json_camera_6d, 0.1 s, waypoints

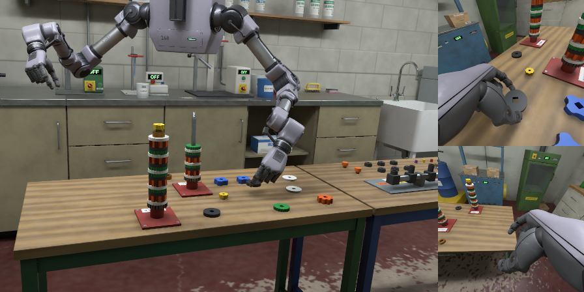R -603 -220 1468, 40 88 26, 0 28 -96, 40, tips 15 9 124, 24 84 126, 5 43 74, -11 40 66, -27 38 59. L 128 124 1408, -47 80 36, 25 -27 93, 30, tips 14 -14 124, 23 -75 125, 5 -43 67, -11 -40 60, -27 -38 55. Base. Camera 493, 6 -97 -24
{"right": {"position": [-0.603, -0.220, 1.468], "rotation": [0.915, -0.386, -0.116, -0.002, 0.285, -0.959], "gripper": 0.040, "thumb": [0.015, 0.009, 0.124], "index": [0.024, 0.084, 0.126], "middle": [0.005, 0.043, 0.074], "ring": [-0.011, 0.040, 0.066], "little": [-0.027, 0.038, 0.059]}, "left": {"position": [0.128, 0.124, 1.408], "rotation": [-0.845, -0.530, 0.069, 0.247, -0.273, 0.930], "gripper": 0.030, "thumb": [0.014, -0.014, 0.124], "index": [0.023, -0.075, 0.125], "middle": [0.005, -0.043, 0.067], "ring": [-0.011, -0.040, 0.060], "little": [-0.027, -0.038, 0.055]}, "base": [0.000, 0.000, 0.000]}

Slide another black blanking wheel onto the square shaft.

{"right": {"position": [-0.603, -0.220, 1.468], "rotation": [0.915, -0.386, -0.116, -0.002, 0.285, -0.959], "gripper": 0.039, "thumb": [0.015, 0.009, 0.124], "index": [0.023, 0.084, 0.125], "middle": [0.005, 0.043, 0.073], "ring": [-0.011, 0.040, 0.066], "little": [-0.027, 0.038, 0.059]}, "left": {"position": [0.091, 0.066, 1.378], "rotation": [-0.811, -0.555, 0.184, 0.377, -0.256, 0.890], "gripper": 0.017, "thumb": [0.015, -0.021, 0.124], "index": [0.022, -0.067, 0.124], "middle": [0.005, -0.043, 0.065], "ring": [-0.011, -0.041, 0.059], "little": [-0.027, -0.039, 0.053]}, "base": [0.000, 0.000, 0.000]}
